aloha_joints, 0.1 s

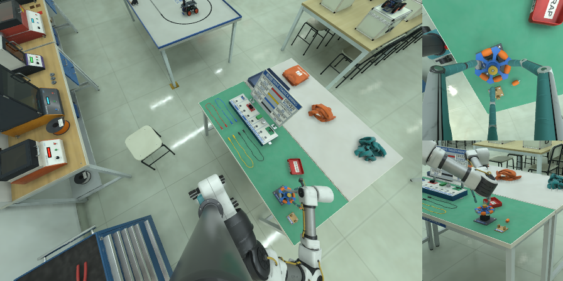R joints 42 44 -55 117 60 -102 107, 494 -205 136, 0 0 -100, 67 -74 0, 85, tips 0 -49 199, 42 24 199, -42 24 199. Torso joints 485. Base. Camera 2 41 1184, 16 33 -93, 89 -46 0
[0.735, 0.775, -0.953, 2.046, 1.045, -1.787, 1.864, 0.48, 0.000, -0.049, 0.199, 0.042, 0.024, 0.199, -0.042, 0.024, 0.199, 0.485, 0.000, 0.000, 0.000]

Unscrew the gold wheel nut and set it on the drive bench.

[0.724, 0.776, -0.960, 2.036, 1.031, -1.771, 1.856, 0.42, 0.000, -0.041, 0.199, 0.036, 0.021, 0.199, -0.035, 0.021, 0.199, 0.485, 0.000, 0.000, 0.000]
